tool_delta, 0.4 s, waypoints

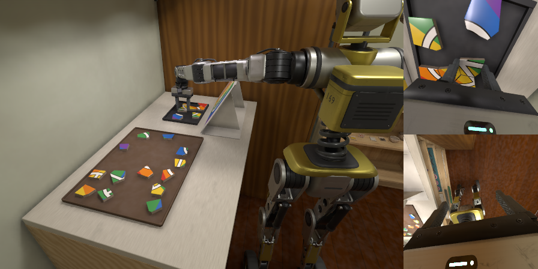R 593 183 957, 0 100 0, 100 0 -6, 110. L -108 552 1131, 0 100 0, -96 0 29, 51. Base. Camera 1441, 0 54 84, 100 0 0

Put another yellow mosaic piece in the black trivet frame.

L500500500500500500515 B500500500
